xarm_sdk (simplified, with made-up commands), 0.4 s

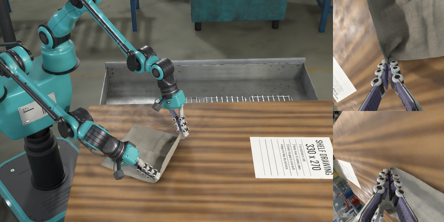R 859 72 183, 38 54 -75, -76 -28 -59, 2. L 764 289 186, 42 1 -91, -86 -32 -40, 2. Camera 1751 -562 1356, -61 48 -63, 64 77 -3
right.set_servo_cartesian([859.1, 72.0, 183.4, -141.9, 17.8, -56.2])
right.set_gripper_position(15)
left.set_servo_cartesian([763.5, 289.1, 186.0, -156.0, -7.3, -72.6])
left.set_gripper_position(11)

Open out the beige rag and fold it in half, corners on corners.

right.set_servo_cartesian([848.2, 64.7, 201.0, -141.4, 17.8, -55.2])
right.set_gripper_position(0)
left.set_servo_cartesian([758.9, 283.6, 202.4, -155.0, -7.6, -72.2])
left.set_gripper_position(0)
